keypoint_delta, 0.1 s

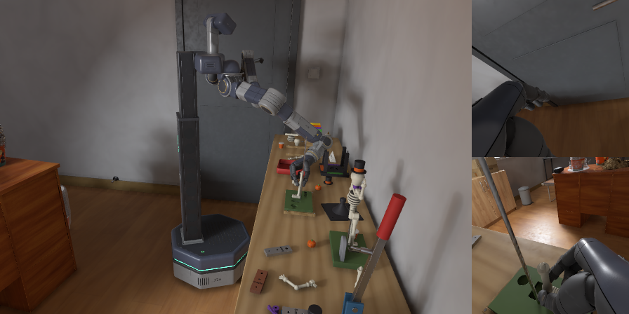R 274 566 1217, -4 70 -72, -100 -7 -2, 2, tips 15 34 124, 16 58 126, 6 44 68, -10 42 60, -21 40 54. L 71 317 2198, 7 100 -4, 28 -6 -96, 96, tips 15 12 123, 21 -106 124, 4 -106 125, -13 -107 122, -28 -104 102. Base. Camera 648, 0 35 94, 100 -1 0

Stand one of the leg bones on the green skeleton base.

R493495489505511513514513513t500507499i501495498m500500500r500500499l500500500 L501500500499500501499500501 B500500500
